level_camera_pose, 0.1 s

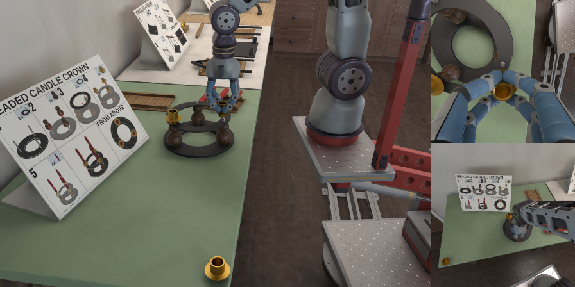R 20 494 1030, 0 100 0, 98 0 -18, 0, tips 19 -7 147, 18 7 147, -18 8 147, -18 -9 147. Base. Camera 644, 0 52 86, 100 0 0
R505623508500600500598500482000t500500500i500500500m500500500r500500500 B500500500

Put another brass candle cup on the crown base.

R505625509500600500598500482000t500504499i500493497m500494498r500507497
